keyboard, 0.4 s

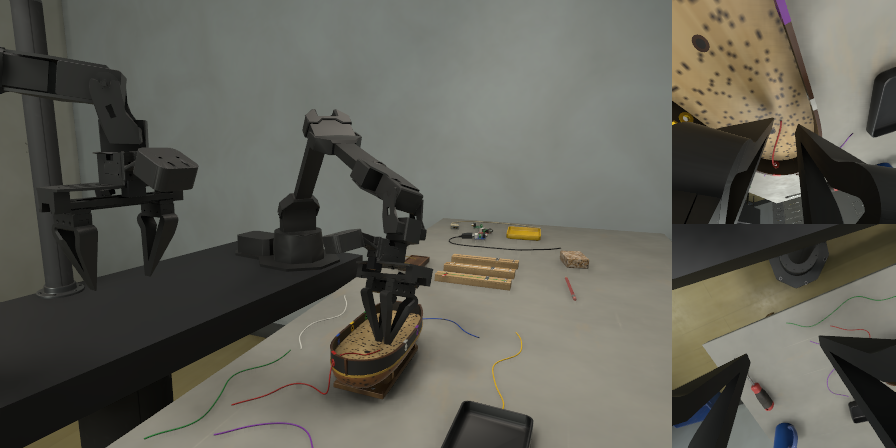R -243 152 514, -1 100 -2, 55 2 84, 66. L 66 284 638, -18 93 -32, 44 -21 -87, 22. Camera 355, 0 19 98, 100 1 0

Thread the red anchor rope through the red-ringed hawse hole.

L> a1 r50 w22 i2 l1 z12
